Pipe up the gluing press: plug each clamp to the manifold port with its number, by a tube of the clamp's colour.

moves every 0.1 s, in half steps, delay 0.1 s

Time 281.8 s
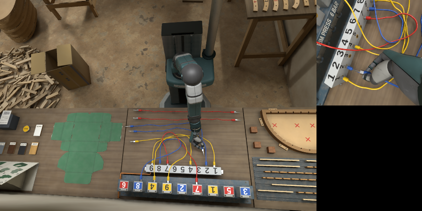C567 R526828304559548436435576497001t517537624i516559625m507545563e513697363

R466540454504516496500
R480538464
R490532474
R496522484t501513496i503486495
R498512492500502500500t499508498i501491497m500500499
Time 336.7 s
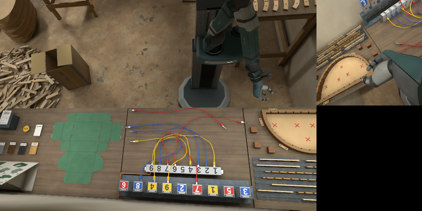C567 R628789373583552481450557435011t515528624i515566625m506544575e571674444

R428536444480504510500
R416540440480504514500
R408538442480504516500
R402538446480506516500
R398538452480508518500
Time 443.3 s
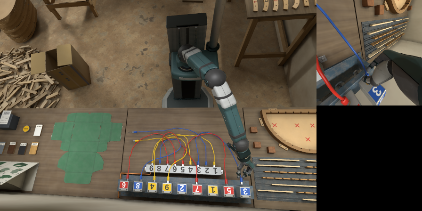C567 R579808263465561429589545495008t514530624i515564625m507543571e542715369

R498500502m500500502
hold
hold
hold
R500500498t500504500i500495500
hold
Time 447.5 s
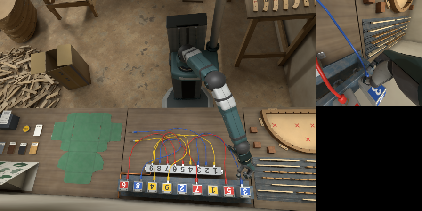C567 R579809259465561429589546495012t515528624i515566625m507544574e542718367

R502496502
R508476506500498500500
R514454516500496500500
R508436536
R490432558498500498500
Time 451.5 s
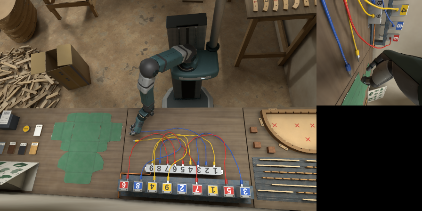C567 R408832339423564497499493400012t515528624i515565626m507544574e461711385

R478526508500504500500
R488514504
hold
hold
hold
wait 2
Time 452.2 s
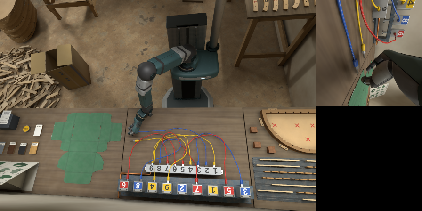C567 R405835340423564498497493400012t515528624i515565626m507544574e458715385

hold
R500498498
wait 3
R502518500
R508532498498500498500
R520538498498498496500
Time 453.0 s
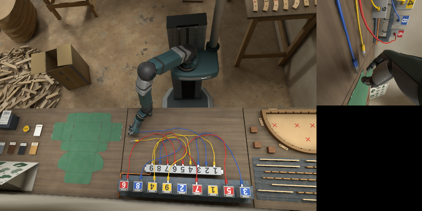C567 R405837340423564498497493400012t515528624i515565626m507544574e458717384

R534530498
R540518500500494498500
R538510500
R524508500500496500500
R514512500
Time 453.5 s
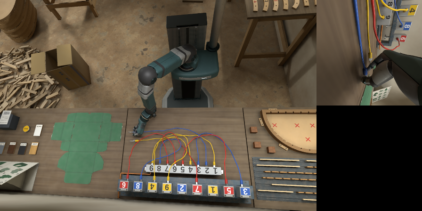C567 R413843340425566495500492400012t515528624i515565626m507544574e459720381

R506512500
Rt504500501
Rt505500501
R502506498t506500501
R502508498t506505501i501494500
R502514498t505506500
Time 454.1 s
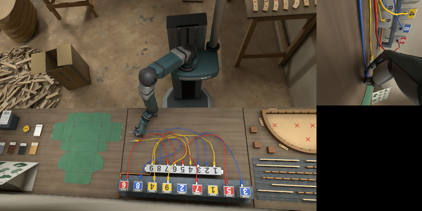C567 R414844340424565494501492400011t511529625i515565626m507544574e459721380

R502522498t504507500i501493500
R500524498t504508499i501491499
Rt504508500i501491499
Rt504507500i501490499
Rt504506500i502489499
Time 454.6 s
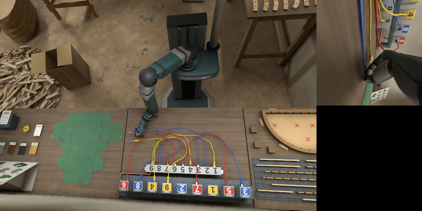C567 R414844339424564493501490400002t511535625i515562627m507544574e459722380

Rt505506498i502490497
R500520502t505513495i503483493m500500498
R500506500508498496500t506520492i505475490m500500497
R504486500510496498500t505521492i505473489m500500497
R508454496510494500500m500500497
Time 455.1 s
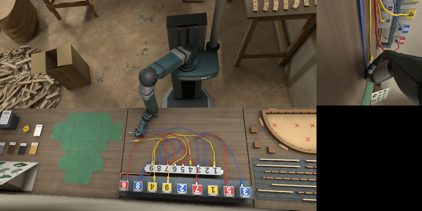C567 R414843339424565494502493400000t513538624i515560627m507544571e460720380

R510420492510492504500t504517494i504478492m500500497
R516402490514488506500t503512496i502485495m500500497
R524398484516484506500t503510497i502487496m500500497
R538408472518478508500t503512496i502486495m500500497
R552426464520474510500t503514495i503484494m500500497
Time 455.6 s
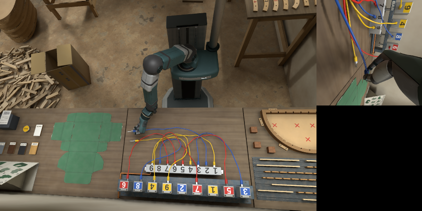C567 R420820335422562492514506401001t513536624i516560627m507544567e472699388

R562450458520470510500t503511497i502487496m500500497
R568468456518470510500m500500497
R568476456518468510500m500501498
R568478456518468512500t502512496i501488496
R570480454516468512500
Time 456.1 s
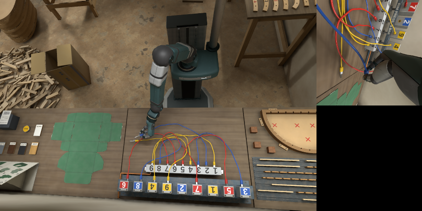C567 R436811324419556480539525411001t513536625i516559627m507545563e484691390

R570480454516468512500t502514496i501487496
R570480454516468512500t503512496i502488496
R570478454516468512500t503513496i502487496
R572480454516468512500t503515495i503484495
R572482456514468512500t503517494i503482494
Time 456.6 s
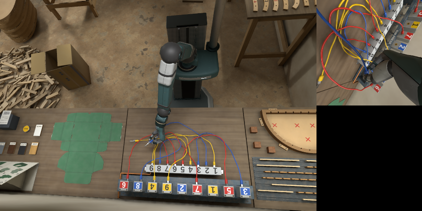C567 R454805312422551465558541430001t513536624i516559627m507545563e493687390

R570482454514466514500t503519493i503480493
R570484454514466514500t503521492i503479492
R570488454514466514500t504523491i504477491
R570490454512468514500i504477490
R570492454512468514500
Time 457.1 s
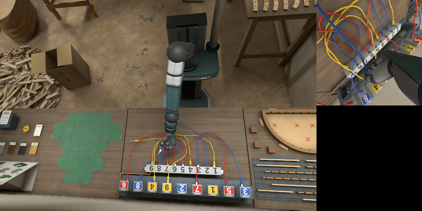C567 R471801300428547448569557455000t512537624i519559627m507545563e501687388

R570496454512466514500
R570502454512466514500t508521492
R570508452512466514500t511520492i496479490
R568516450512468514500
R562522446510470514500t514519493
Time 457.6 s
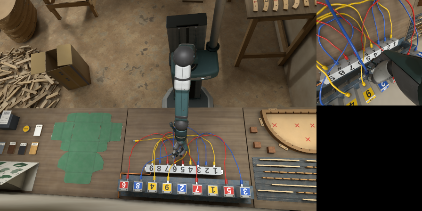C567 R489802287440544434570569483000t507539623i517558626m507545563e507691383

R552526442508474512500i502478491
R540524438506480510500
R524518440504488506500
R512514448t505522491i498477490
R504510462t506522491i497476489
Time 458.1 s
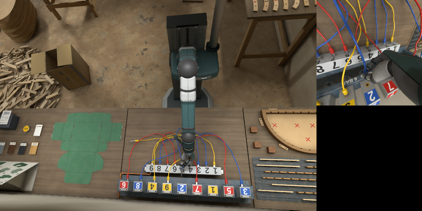C567 R497807272447544427567575497000t515538624i522559627m507545563e510700373

R502508474t506516494i496482493
R500502486t505511496i500488496m500500499
R500500496t502511496i502489497
Rt500513496
hold
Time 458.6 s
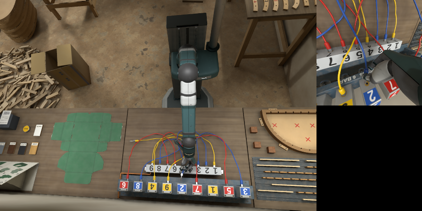C567 R497808269447544427567575497001t518536624i516560627m507545562e510703371

hold
Rt500512496
hold
hold
Rt499511496i502487496
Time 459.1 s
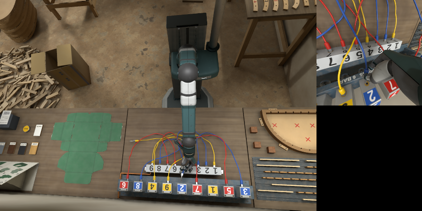C567 R497808269447544427567575497001t517537624i516560627m507545562e510703371

R500500502
hold
hold
hold
R502502492500498500500
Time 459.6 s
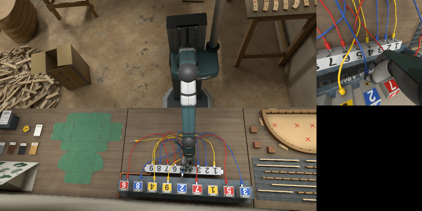C567 R498808269447544427567575497001t515537624i516560627m507545562e510702371

R504504486
R506506484
R506506488
R504502492
hold
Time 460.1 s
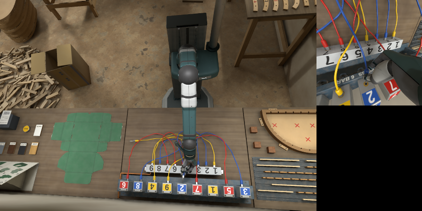C567 R499809266448544427567575497001t515537624i516560627m507545562e510705369

hold
hold
Rt500512497
hold
hold
hold
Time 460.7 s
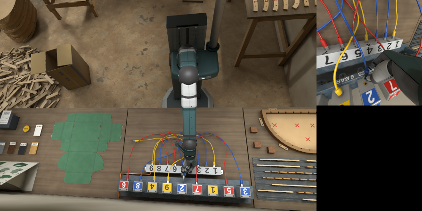C567 R499809266448544427567575497001t513537625i516560627m507545562e510705369

hold
hold
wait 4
R498500504
R498498506
R496496504
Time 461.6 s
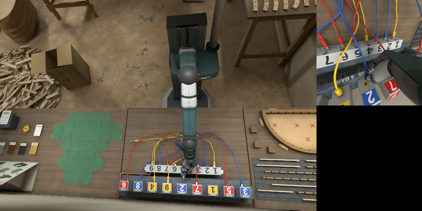C567 R499809267448544427567575497001t513537625i516560627m507545562e510705369

R494494502
R492494500500502500500
R494496500
hold
hold
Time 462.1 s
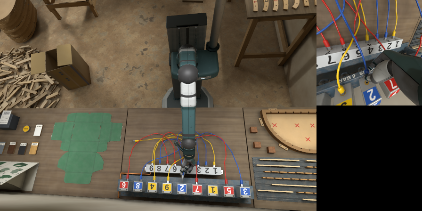C567 R497808267447544427567575497001t513537625i516560627m507545562e510704370

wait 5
R500498496t502515495i502484495m500500501
R500498492t502515494
R500498490
R500500490i503483494
R498500490
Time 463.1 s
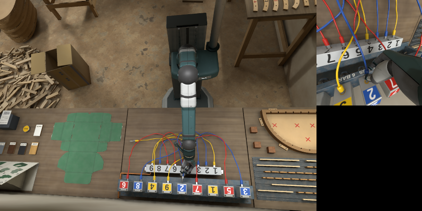C567 R497808265447544427567575497000t513537624i515560627m507545563e510705369

R498500488
R498500488
R498498488
R498496488t503517494
R498498486t503520493i503480493
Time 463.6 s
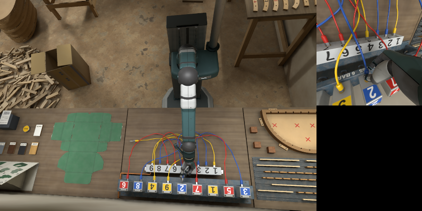C567 R497808263447544427567575497001t513537624i516559627m507545563e510707368

R498498484t503523491i503478491
R498498484t503525489i504475489
R500498486t504527488i505472488
R500498486t504530486i506470486
hold
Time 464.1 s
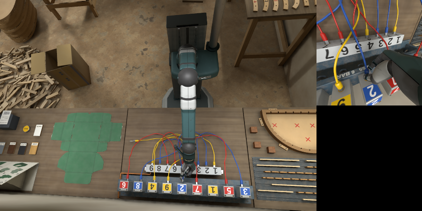C567 R497808261447544427567575497000t513538624i517560627m507545563e510708367

Rt504528487
R500500492
R500500496
hold
hold
R502500498t503522491i504477491
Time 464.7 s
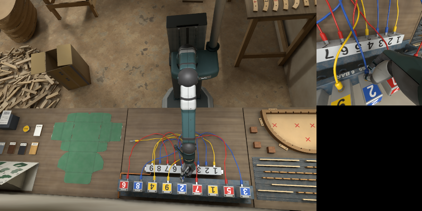C567 R497808261447544427567575497000t513538624i516559626m507545563e510708367

R502500500t501508498i501492498
Rt500499500i500501500
R502500500t500497500i500503500
R500502512t500495499i500505499
R500502526t501493500i499506499m500498503
R498502530500498502500t502494500i499503499m500499503
